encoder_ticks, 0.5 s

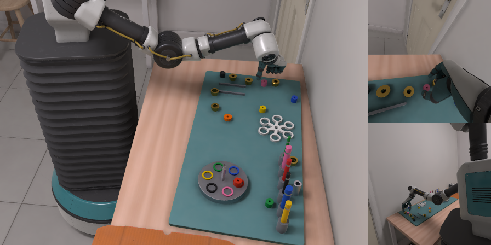R joints 54 2 57 33 -84 -34, 654 -145 58, -13 16 -98, 77 64 1, 25, tips 15 19 124, 15 74 125, 6 44 74, -10 40 66, -22 39 60. Torso joints 315. Base. Camera 257 -1328 970, 6 72 -69, 100 -9 0
2660,2071,2694,2423,1092,1662,25,15,19,124,15,74,125,6,44,74,-10,40,66,-22,39,60,315,0,0,2048

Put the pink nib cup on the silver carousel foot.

2649,2082,2664,2436,1123,1634,13,15,26,124,15,65,125,6,44,74,-10,41,66,-21,39,60,315,0,0,2048
